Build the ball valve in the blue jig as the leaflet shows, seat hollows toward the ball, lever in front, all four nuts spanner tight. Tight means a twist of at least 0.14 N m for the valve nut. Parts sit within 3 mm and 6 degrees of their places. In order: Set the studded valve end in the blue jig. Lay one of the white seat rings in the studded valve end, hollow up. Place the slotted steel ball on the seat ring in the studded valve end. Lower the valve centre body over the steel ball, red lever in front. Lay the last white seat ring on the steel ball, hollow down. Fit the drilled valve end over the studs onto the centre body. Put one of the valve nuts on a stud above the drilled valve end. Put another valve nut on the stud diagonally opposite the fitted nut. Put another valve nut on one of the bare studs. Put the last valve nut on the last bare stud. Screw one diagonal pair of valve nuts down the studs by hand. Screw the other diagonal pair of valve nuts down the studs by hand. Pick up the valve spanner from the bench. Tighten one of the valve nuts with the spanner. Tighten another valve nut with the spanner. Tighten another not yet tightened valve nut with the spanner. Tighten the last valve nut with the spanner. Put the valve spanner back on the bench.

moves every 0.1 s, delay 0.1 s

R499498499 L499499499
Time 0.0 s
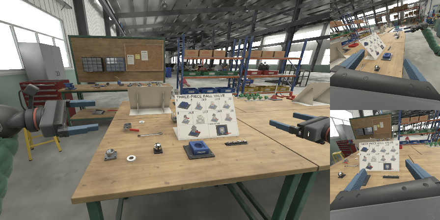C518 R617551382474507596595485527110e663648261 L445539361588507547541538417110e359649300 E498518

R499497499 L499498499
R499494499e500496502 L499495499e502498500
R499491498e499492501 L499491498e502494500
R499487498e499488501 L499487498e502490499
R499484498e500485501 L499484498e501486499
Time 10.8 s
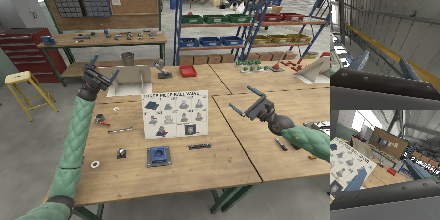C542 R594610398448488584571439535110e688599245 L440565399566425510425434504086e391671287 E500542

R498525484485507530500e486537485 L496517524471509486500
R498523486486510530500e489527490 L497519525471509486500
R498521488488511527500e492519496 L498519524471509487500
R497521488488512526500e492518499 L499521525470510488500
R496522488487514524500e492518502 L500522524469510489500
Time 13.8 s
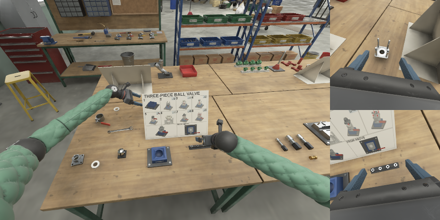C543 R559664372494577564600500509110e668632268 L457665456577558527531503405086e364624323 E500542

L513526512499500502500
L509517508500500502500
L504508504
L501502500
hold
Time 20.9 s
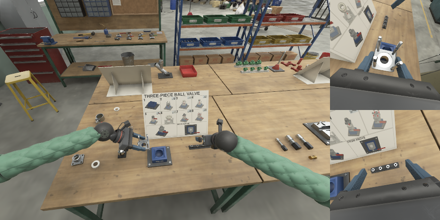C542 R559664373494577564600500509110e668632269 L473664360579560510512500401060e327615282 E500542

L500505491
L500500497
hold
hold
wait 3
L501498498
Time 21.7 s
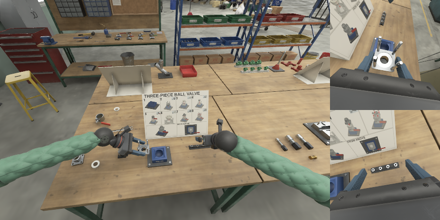C542 R559664373494577564600500509110e668632269 L473667357579561509512500401060e327616280 E500542

hold
hold
hold
L504498500
L509498501
L515498502
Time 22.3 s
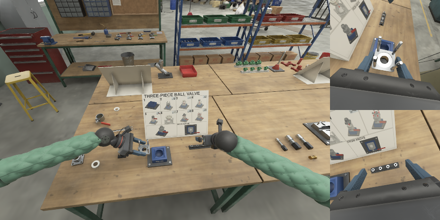C542 R559664373494577564600500509110e668632269 L474667357579561509512500401060e327617280 E500542

L520498502
L522498503
L523498503e517513518
L522499502e516511518
L521500502e517513516
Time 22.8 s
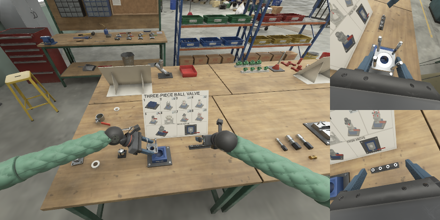C542 R559664373494577564600500509110e668632269 L485667359579561509512500401060e334623287 E500542

L518501502
L514502501
L508505500
L503507499
L500508499
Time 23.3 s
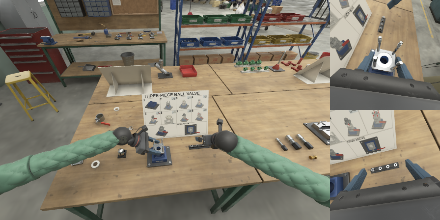C542 R559664373494577564600500509110e667632269 L492670360579561509512500401060e340629291 E500542

L499509499
L499511499
L500512498
L500511499
L499510499
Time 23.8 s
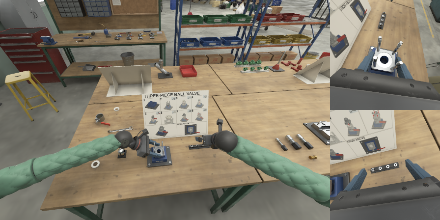C542 R559664373494577564600500509110e668632269 L493677360579561509512500401060e341631290 E500542

L499506499
L499502499
hold
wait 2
L500499499500500500520
hold
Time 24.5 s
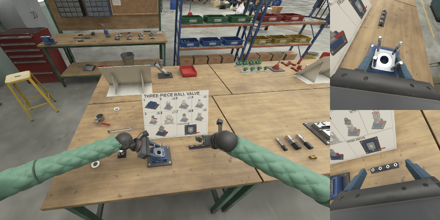C542 R559664373494577564600500509110e667632269 L492680360579561509512500401060e342633289 E500542

hold
hold
hold
hold
L500495499
L500487498
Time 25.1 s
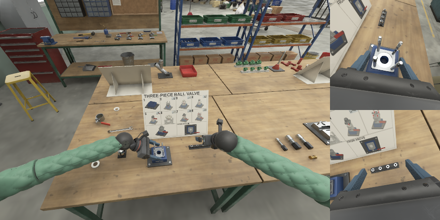C542 R559664373494577564600500509110e667632269 L493680360579561509512500401080e342633290 E500542

L500475499
L500464499e496487510
L498460500500502501500
L496462501500505502500
L493469505500510504482
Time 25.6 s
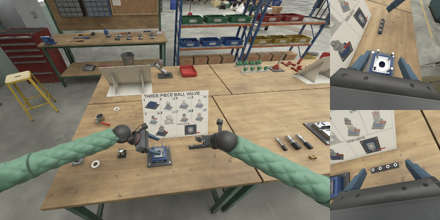C542 R559664373494577564600500509110e667632269 L492664360578562508510500400080e340627293 E500542

L488479510500517508500
L483487514501523511500
L480493515502526512500
L478495516503529513500
L476495518504530514500
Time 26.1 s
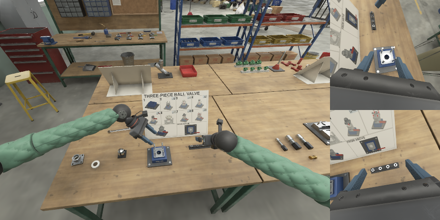C542 R559664373494577564600500509110e667632269 L484656367565574482473501404062e342618306 E500542

L477495519506529513500
L476496520508528512500
L476496520509529511500e517481530
L475496521510529511500e516480528
L476495523511529510500e514481524
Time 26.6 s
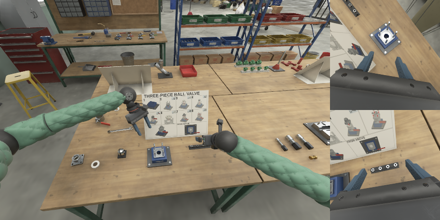C542 R559664372494577564600500509110e667632268 L471654378532589467427501432062e349608322 E500542

L477495523512528508500e511483519
L476496524513529507500
L477495524513529505500
L478494524513528503500
L478494525513528502500
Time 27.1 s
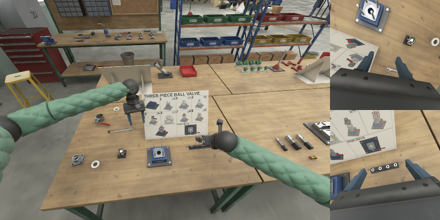C543 R559664372494577564600500509110e667632268 L459652391506598479402501479062e352598329 E500542

L479495525513529501500
L479496526511530500500e495487501
L479498525509530499500
L479501525506530498500
L479504525503531499500
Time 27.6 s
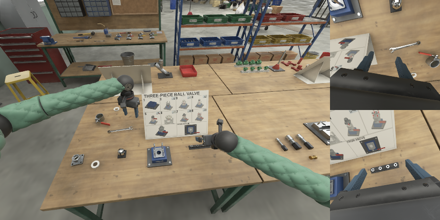C543 R559663372494577564600500509110e668632268 L448651405499600497406500534062e349591329 E500542

L478508525501532500500
L479512523499531501500
L478514523498532503500e510498510
L479513522497531504500e512494513
L479512523497530505500
